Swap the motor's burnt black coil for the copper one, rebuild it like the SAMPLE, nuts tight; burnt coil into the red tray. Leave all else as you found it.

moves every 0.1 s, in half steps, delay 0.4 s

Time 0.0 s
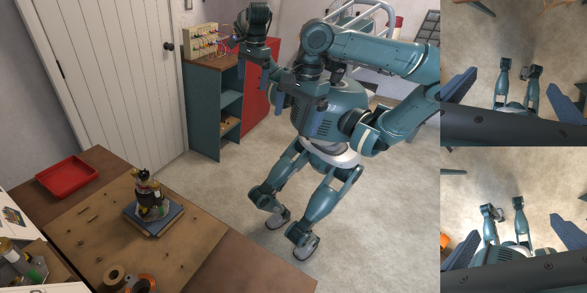C538 R530583446501600501444500583110e528549518 L552583381500600499444501583110e623545366

hold
R500496500 L500496500
R500486500e500486500 L500486500e500486500
R500470500e500470500 L500470500e500470500
R500458500e500460500 L500458500e500460500
R500450500e502456498 L500450500e498458502
R500450500e502456498 L500450500e498458502
R500456500e500458500 L500456500e500458500
R500460500e498460500 L500462500e500458500
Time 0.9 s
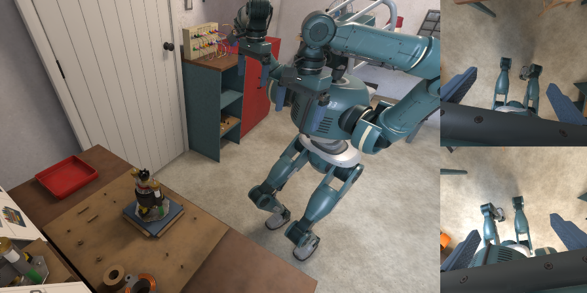C538 R530576446501600500444500583110e528543518 L552575381500600499444501583110e623540366

R500462500e498460500 L500462500e500458500
R500460500e500458500 L500458500e500458500
R500458500e500458500 L500456500e500458500
R500458500e500458500 L500460500e500458500
R500458500e500458500 L500460500e500458500
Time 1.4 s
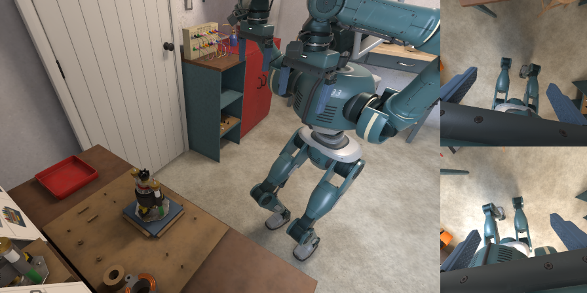C538 R530565446501600501444500583110e528532518 L552565381500600499444501583110e623529367

R500462500e500458502 L500462500e500458498
R500470500e498460504 L500468500e502460496
R500482500e498474504 L500482500e502472496
hold
hold
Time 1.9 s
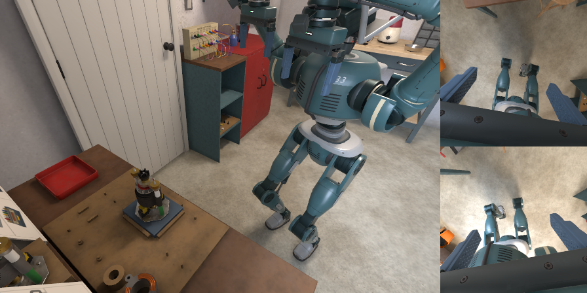C538 R530553446501600501444500583110e528520518 L552553381500600499444501583110e623517367

hold
hold
R494510502500510500460 L517500481
R488520503500522500460 L537500459
R486528503500530500460 L553500438e546528451
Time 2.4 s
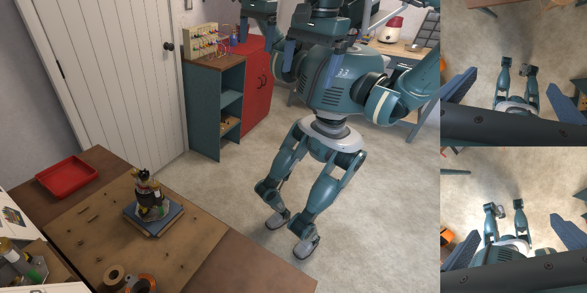C538 R530551446501600501444500583110e528517518 L552551381500600499444501583110e623514366

R484532505500534500460 L560498428
R480534504500538500460e487514511 L564500427
R479534506500538500466e483518511 L561500431
R479536506500538500500e489512511 L550500444
R479536506500538500500e493508512 L535500459
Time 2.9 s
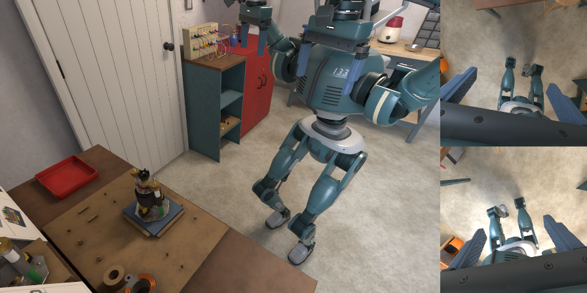C538 R526558447501600501465500594077e527518520 L564551367500600499444500583110e633519357

R479534506500536500500e485518509 L518500479
R479534506500536500500e481522509 L504500494
R479534506500538500500
R480534504500538502500e485516509
R482534505500536502500e481522509
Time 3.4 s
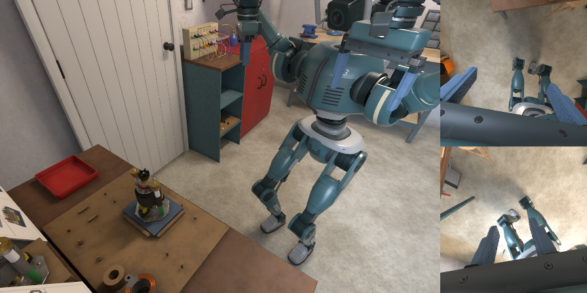C538 R521566448501600500497500600048e523522523 L574551356500600499444500583110e643524352

R480536504500536500500 L500500500
R479536506500536500500
R481534507498538500500e489516509
R481534507498538500500e483522509
R480534504500536500500e486518505
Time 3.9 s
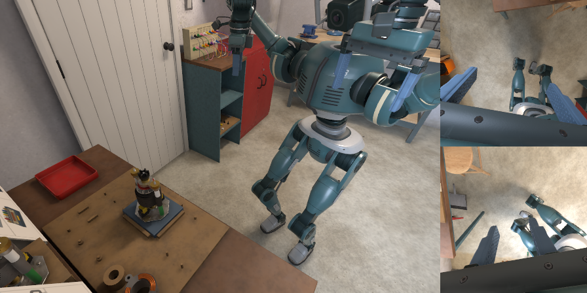C538 R515577450500600501535499594048e519527525 L574551356500600499444501583110e643524352

R480534504500536500500e494512504
R482534505500538500500e496510506
R481534507500538500500e486522505
R479534506500536500500e484524505
R484528505500528502500
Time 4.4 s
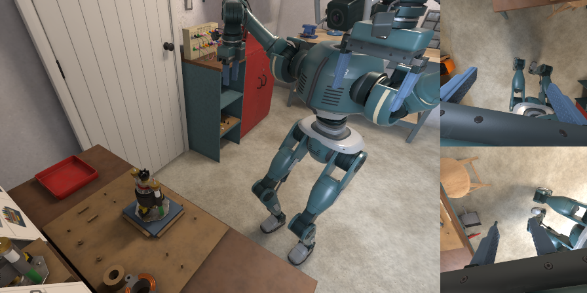C538 R510587451500600500565500576048e516532527 L574551356500600499444501583110e643524352

R490520503500520502500
R494510502500512500500
hold
R500500500
hold
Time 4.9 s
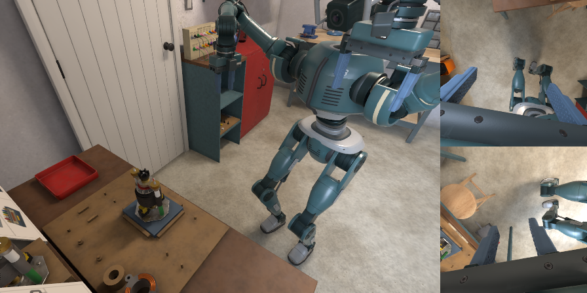C538 R506594453500600500583500556048e514536528 L574551356500600499444501583110e643524352

hold
hold
B502500501
B510499506
B520497512
B531495519
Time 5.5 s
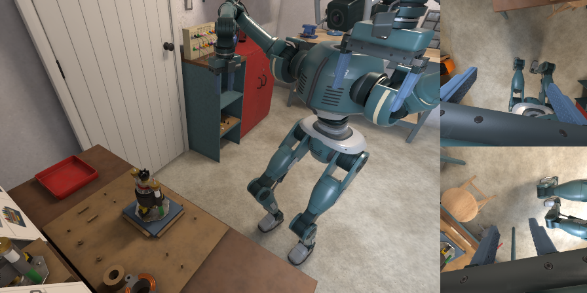C538 R506594453500600500583500556048e514536528 L574551356500600499444501583110e643524352

B541494524
B550494529
B557494533
B562493536
B565492538
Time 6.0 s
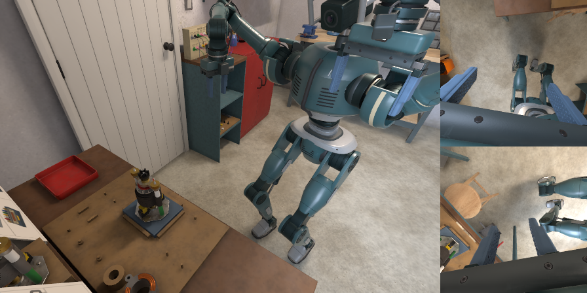C538 R493594439500600500579500561048e499536517 L567551347500600499439501579110e638524348

B566492540
B566493540
B565493538
B561493536
B556493533
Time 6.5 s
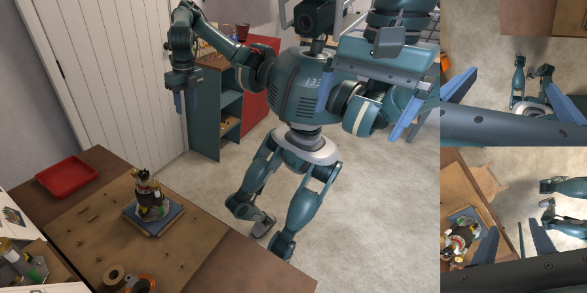C538 R470594409500600500571500570048e463536484 L555551326500600499429501571110e624524335

B548494529
B540495524
B531496519
B521497513
B510499506
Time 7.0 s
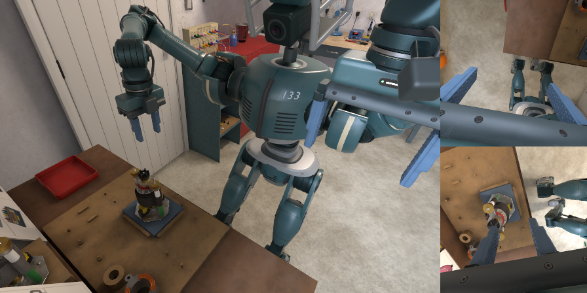C538 R450594374500600500561500579048e434536448 L545551303500600499421501561110e612524322

hold
hold
hold
hold
hold
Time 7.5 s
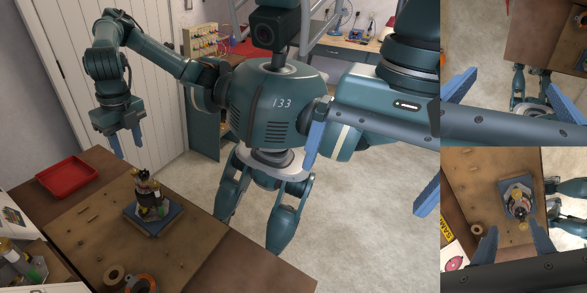C538 R445594363500600500558500581048e426536436 L543551296500600499418501557110e609524317

hold
R508526501
R514556501
R518580501
R518586501e479536480
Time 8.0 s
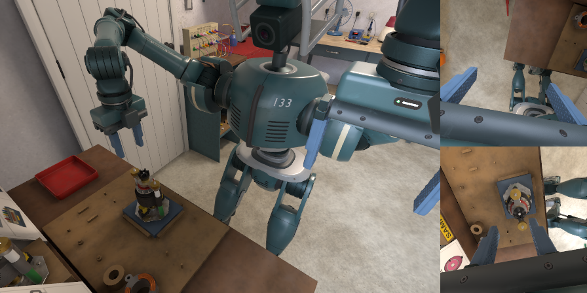C538 R445594363500600500558500581048e426536436 L543551296500600499418501557110e609524317

R514574503
R506554502
R502530500
hold
hold
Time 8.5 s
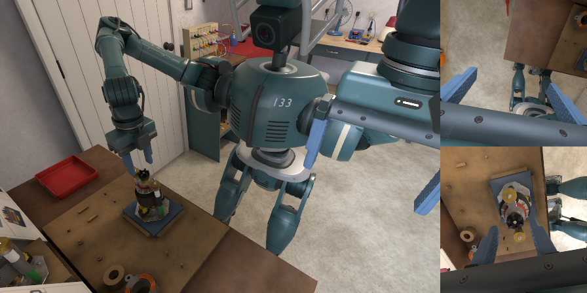C538 R449613363500600500558500581048e422543432 L543551296500600499418501557110e609524317

R498498500500500500472
hold
R500500500
hold
hold
hold
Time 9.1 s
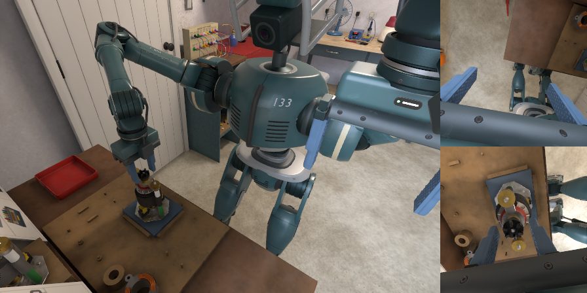C538 R449617364500600500558500581042e421544431 L543551296500600499418501557110e609524317

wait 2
R500490500
R500482500
R500474500
R500470500500500500500
R502474500
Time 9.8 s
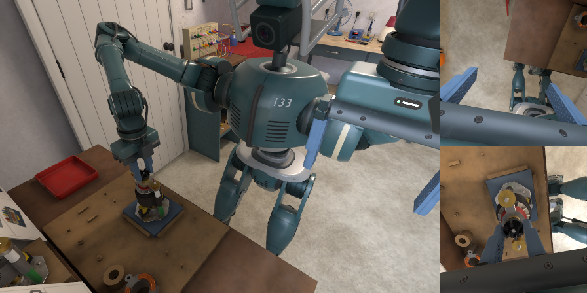C538 R449616364500600500558500581030e421544431 L543551296500600499418501557110e609524317

R500496500
hold
hold
hold
hold
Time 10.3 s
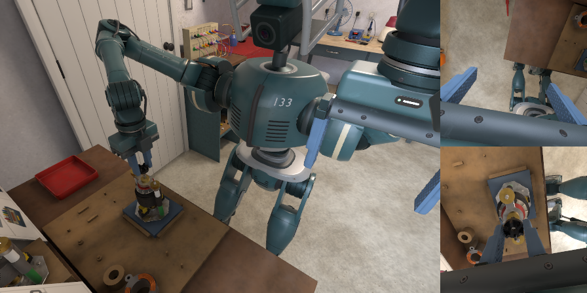C538 R449612364500600500558500581030e422543432 L543551296500600499418501557110e609524317

R488486497
R471474492
R443480484
R419494478
R406502475e494512496
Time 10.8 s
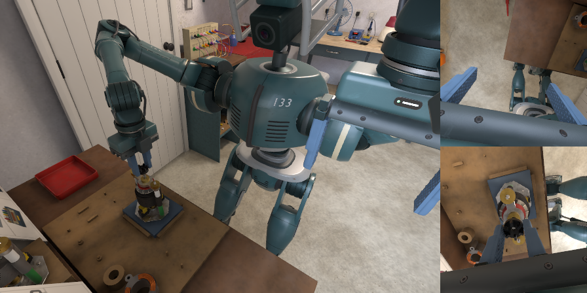C538 R447610363500600500558500581030e422543433 L543551296500600499418501557110e609524317

R402506474500500502500e497510488
R406518475e493518481
R412536475e486536479
R435564481e483544481
R461588489
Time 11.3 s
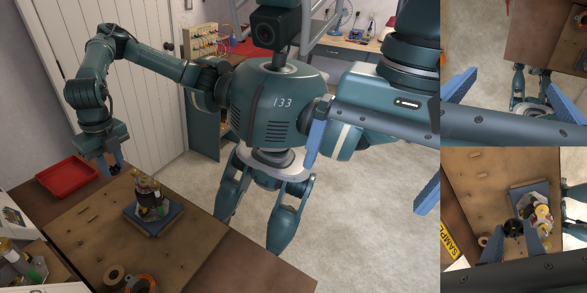C538 R425609357500600500558499581030e420546432 L543551296500600499418501557110e609524317

R482600495
R494602500
R500604502e489548489
R502602500e491550487
R502596500
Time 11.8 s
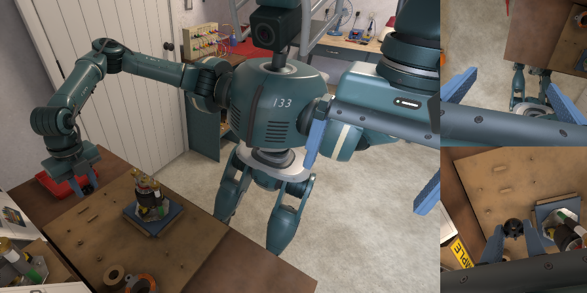C538 R412627353500600500558500581030e417556426 L543551296500600499418501557110e609524317

R500586500
R500562500
R500538500
R502516500
R500504500
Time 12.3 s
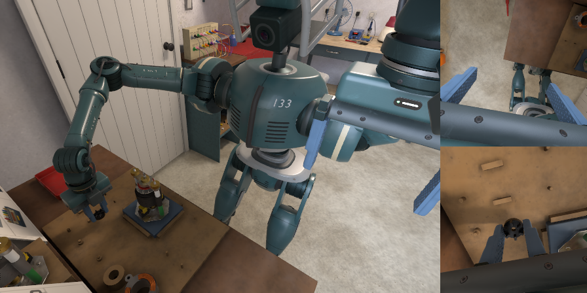C538 R413653353500600500558500581030e415568422 L543551296500600499418501557110e609524317

hold
hold
R500500500
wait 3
R500500500500500500517
hold
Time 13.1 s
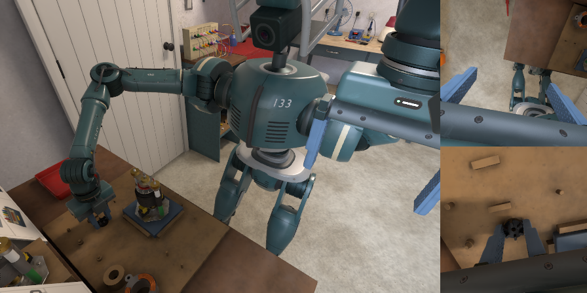C538 R413658353500600500558500581030e415570421 L543551296500600499418501557110e609524317

hold
hold
R500488500
R500460500
R500428500
R502404500
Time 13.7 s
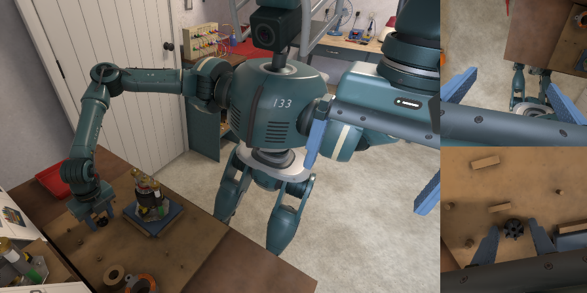C538 R413658353500600500558500581047e415570421 L543551296500600499418501557110e609524317

R500396500500512498491
R500404500502538498500e507458511
R500416500502566500500e510458505
R502430500500590500500e510462505
R506442502500602500500
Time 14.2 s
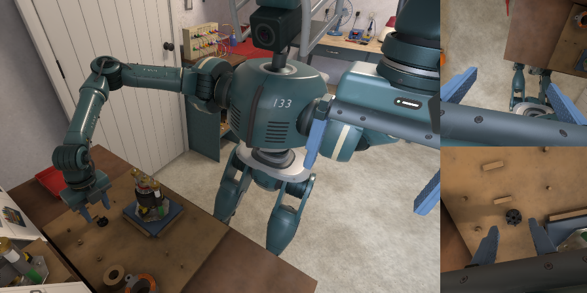C538 R413639353500600500560500580045e415563426 L543551296500600499418501557110e609524317

R510452505500608500500
R515458509500610500500
R523464514500610500500
R531470518500608500500
R537476521500608500500
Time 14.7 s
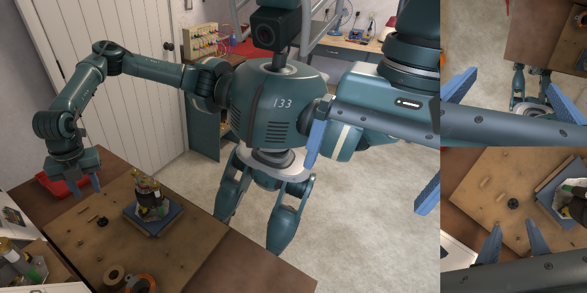C538 R414620354500600500599500510038e417554428 L543551296500600499418501557110e609524317

R542482525500610500500
R548490528500610500500
R552498530500610498500e500502526
R550500530500610498500e498508524
R546502528500608500500
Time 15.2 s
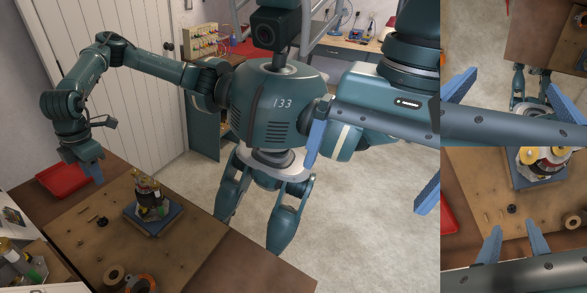C538 R421613358500600500569500428038e419549434 L543551296500600499418501557110e609524317

R544502525500608500500
R542502523500602500500
R533500521500582498500
R523500514500556498500
R512500507500528500500e504490502
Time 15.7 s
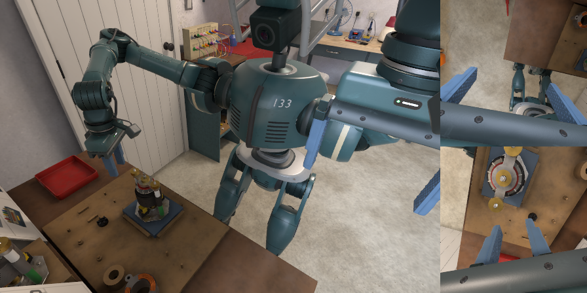C538 R435612367500600500466500406038e419549440 L543551296500600499418501557110e609524317

hold
hold
R500502500500500498500
R500508498
R500524498500504500500
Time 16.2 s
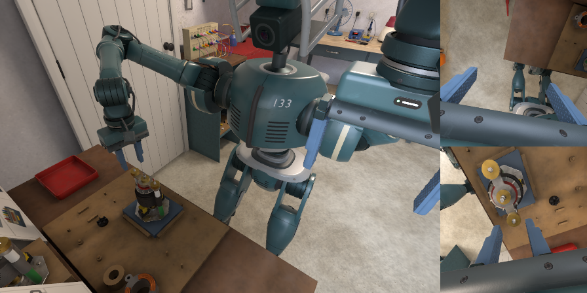C538 R441612370500600500428500430038e420547442 L543551296500600499418501557110e609524317

R498538500500506500500
R498538500
R500530500500504498500
hold
R500504500
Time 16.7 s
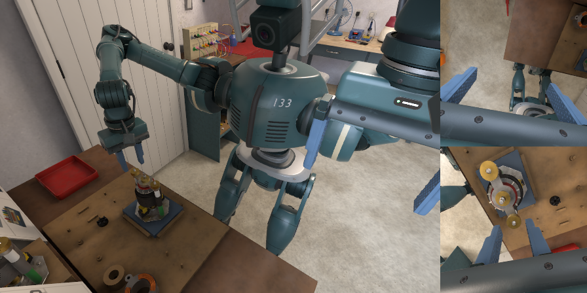C538 R441617370500600500427500432038e419549441 L543551296500600499418501557110e609524317

R498500500500500500475
hold
R500500500
hold
hold
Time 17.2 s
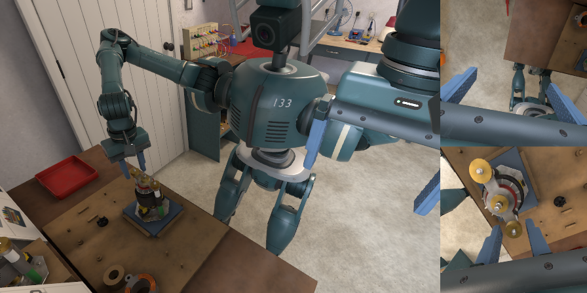C538 R440621370501600500425501433033e419550440 L543551296500600499418501557110e609524317

hold
R500500500500454502500
R500500500500406502500
R500500500500388500500
R500500500500388500500
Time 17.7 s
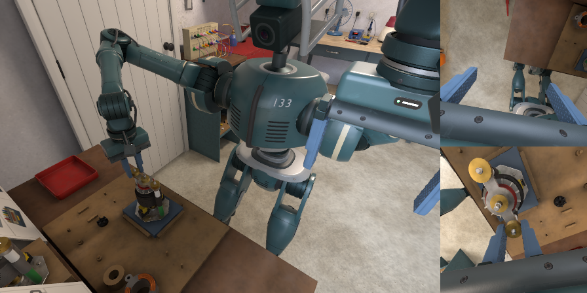C538 R440621370501600501428501431024e419550440 L543551296500600499418501557110e609524317

R500500500500388500500
R500500500500388500500e498508502
R500500500500386500500
R500500500500386500500
R500500500500388500500e498506500
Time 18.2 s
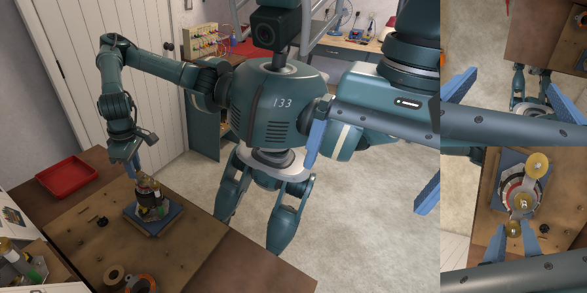C538 R440621370501600501522501402024e417554440 L543551296500600499418501557110e609524317

R500500500500388500500
R500500500500388500500
R500500500500388500500
R500500500500388498500e498506502
R500500500500388498500
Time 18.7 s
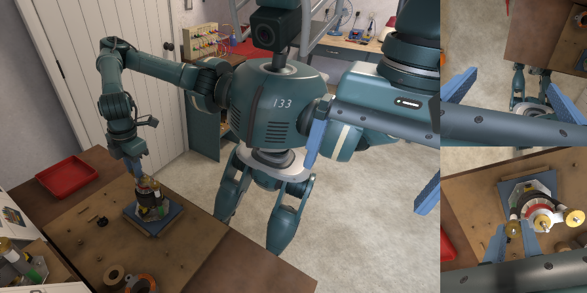C538 R441621370500600501596500471024e417556440 L543551296500600499418501557110e609524317

R500500500500386500500
R500500500500386498500e498508502
R498500500500388498500
R498500500500388500500e500502500
R498500500500388500500
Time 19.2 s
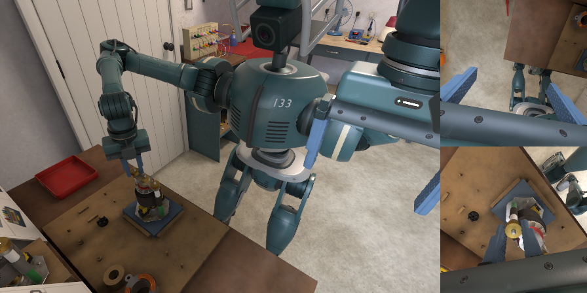C538 R441621370500600501580500560024e416559441 L543551296500600499418501557110e609524317

R498500500500388500500
R498500500500388500500
R498500500500388500500e500502498
R498500500500388500500
R498500500500388500500
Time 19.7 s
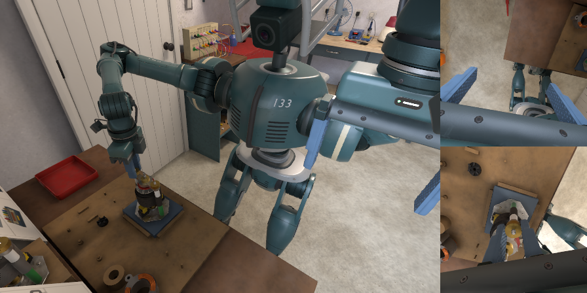C538 R441621370501600500488500599024e416561441 L543551296500600499418501557110e609524317

R498500500500388500500
R498500500500402500510e500502500
R498500500500482500509
R500500500500570500500
R502500500500612500500e502492498
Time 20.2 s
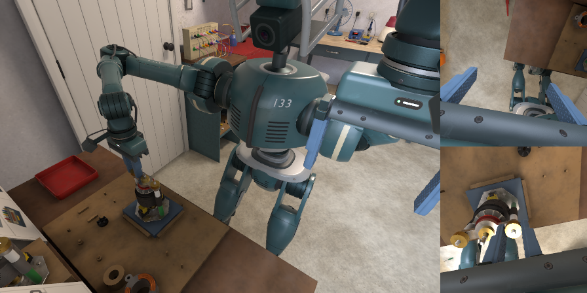C538 R441621370501600500408501540024e415563441 L543551296500600499418501557110e609524317

R502500500500620500500
R500500500500620500500
R500500500500620500500e502490500
R500500500500620500500
R500500500500620500500
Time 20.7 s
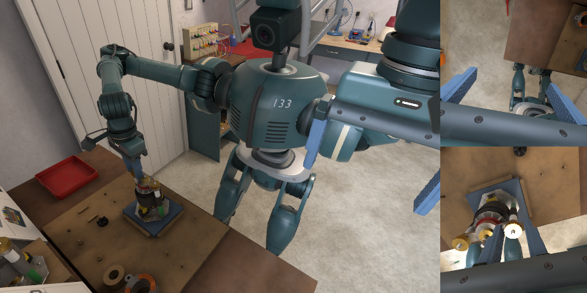C538 R440621370501600500439500579033e416561441 L543551296500600499418501557110e609525317

R500500500500620498500e502492500
R500500500500620500500
R500500500500620500500
R500500500500620500500e502492502
R500500500500620500500
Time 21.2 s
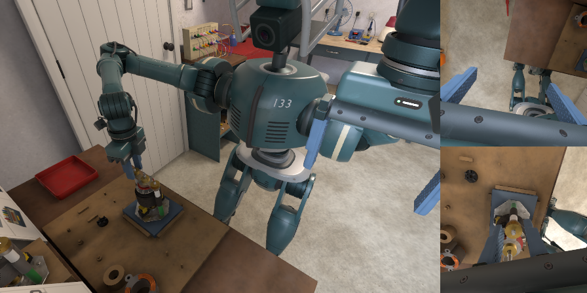C538 R440621370501600501554499584033e416559441 L543551296500600499418501557110e609524317

R500500500500620500500
R500500500500620500500e504488498
R500500500500620500500
R500498500500620500500
R500500500500620500500e504488498
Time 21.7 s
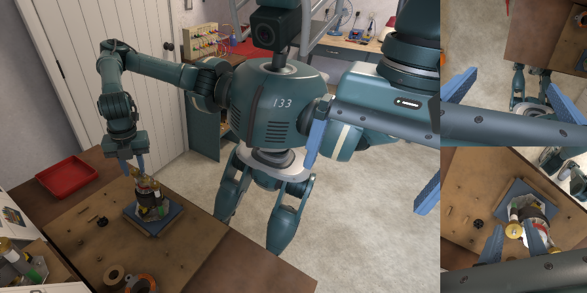C538 R440621370501600501600499500033e416558441 L543551296500600499418501557110e609524317

R500500500502620500500
R502500500502620500500
R500500500500620500500e504490498
R500500500500620500500
R500500500500620500500
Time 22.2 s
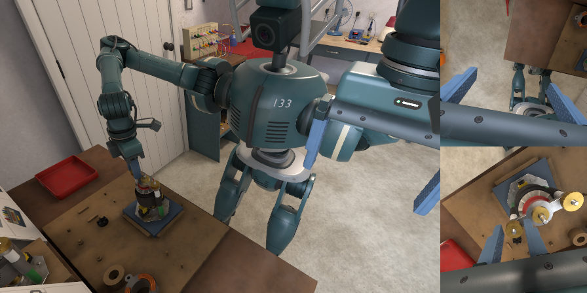C538 R440621370501600501533501406033e417554441 L543551296500600499418501557110e609524317

R500500500500612500481e504486498
R500500500500570500500
R500500500500526500500
hold
hold
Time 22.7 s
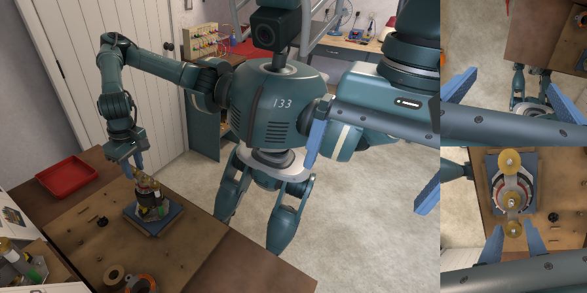C538 R440621370501600501435501424025e418552441 L543551296500600499418501557110e609524317

hold
R500500498500454500500
R500500498500408500500
R500500500500390500500
R500500500500388500500e498508500
R500500500500388500500
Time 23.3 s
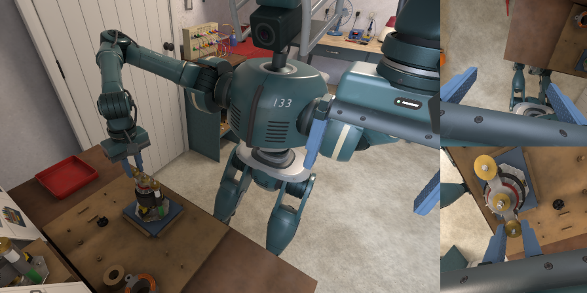C538 R440621370501600501441501419024e418552440 L543551296500600499418501557110e609524317

R500500500500388500500
R500500500500390500500e498508500
R500500500500390500500
R500500500500388500500
R500500500500388500500e498506502
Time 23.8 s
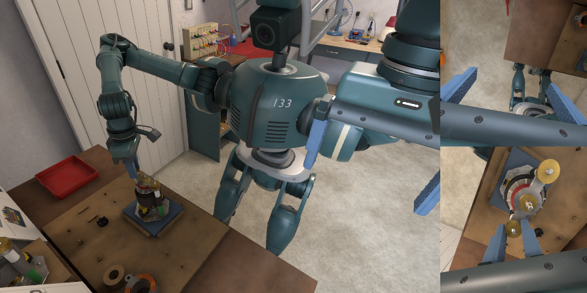C538 R440621370501600501539501408024e417555440 L543551296500600499418501557110e609524317

R500500500500390500500
R500500500500390500500
R500500500500388500500e498506500
R500500500500388500500
R500500500500390500500
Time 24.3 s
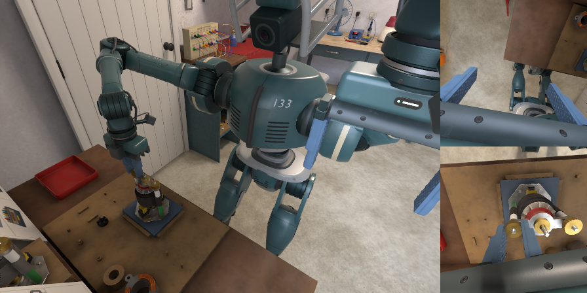C538 R440621370500600501597500476024e417557440 L543551296500600499418501557110e609525317

R498500500500390500500e498506502
R498500500500388500500
R498500500500388500500
R498500500500390500500e500504500
R498500500500390500500
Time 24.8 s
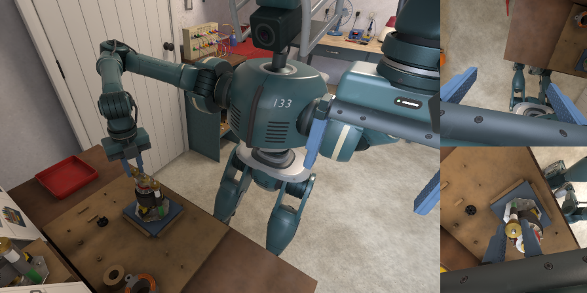C538 R441620370500600501571499571024e416559441 L543551296500600499418501557110e609524317

R498500500500390500500
R498500500500388500500
R498500500500388500500e500502498
R498500500500390500500
R498500500500390500500
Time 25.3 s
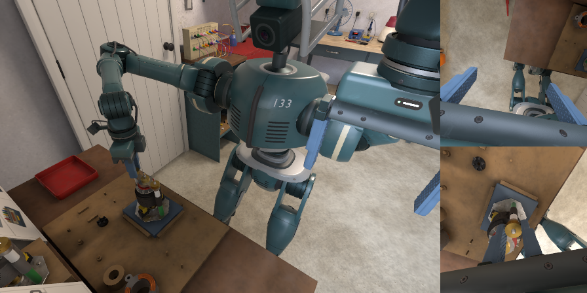C538 R441620370501600500475500597024e416561441 L543551296500600499418501557110e609525317

R498500500500404500510
R498500500500484500508e500500500
R498500500500570500500
R500500498500612500500e502490498
R502500500500620500500
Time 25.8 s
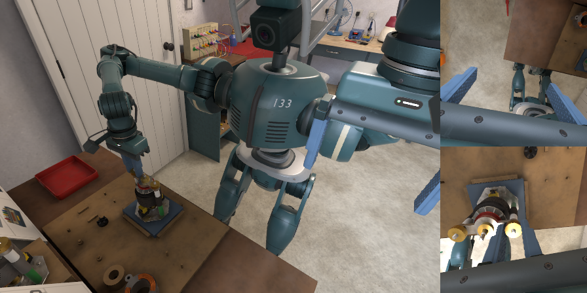C538 R441620370501600500403501522024e415563441 L543551296500600499418501557110e609524317

R502500500500620500500
R500500500500620498500e502490500
R500500500500620498500
R500500500500620500500
R500502500500620500500e502494500
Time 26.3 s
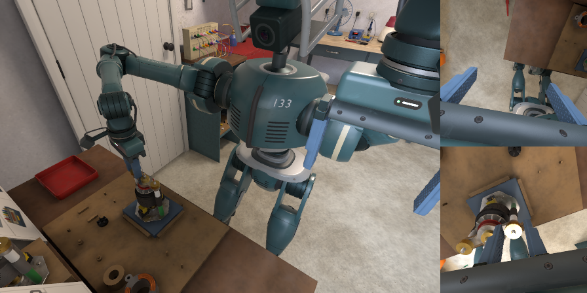C538 R440620370500600500447500585032e416561441 L543551296500600499418501557110e609524317

R500500500500620500500
R500498500500620500500e504488498
R500500500500620500500
R500500500500620500500
R500500500500620500500e502492498
